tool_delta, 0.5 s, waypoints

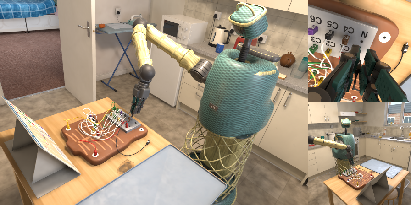R -20 698 1055, -18 96 -21, 73 -1 -68, 11. Base. Camera 846, 6 51 86, 99 -12 0

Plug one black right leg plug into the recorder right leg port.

R510500516500501500489 B500500500
